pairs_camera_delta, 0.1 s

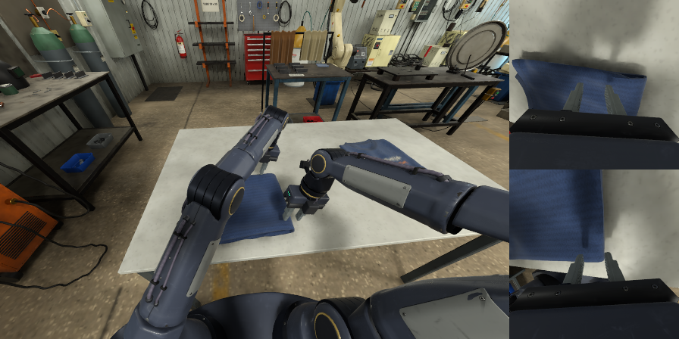R 119 147 537, -25 73 64, 96 9 27, 36. L 6 4 676, -26 73 63, 96 10 27, 37. Base. Camera 1338, 0 -73 -68

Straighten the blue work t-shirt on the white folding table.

R: position x=-16 y=+1 z=-2 rotation rx=+0.1 ry=-0.1 rz=+0.1 | L: position x=+0 y=+0 z=+0 | base forward=+0 left=-15 turn_left=+0.0
